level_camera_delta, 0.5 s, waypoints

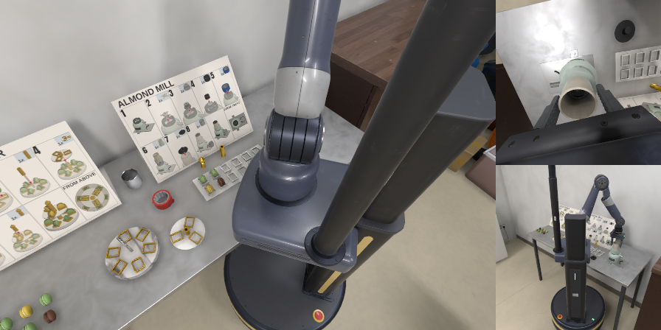R 158 584 713, 0 100 -1, -72 0 -69, 68. Base. Camera 747, -2 79 61, 100 2 0

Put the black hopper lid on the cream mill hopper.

R487447499500475500500 B500500500
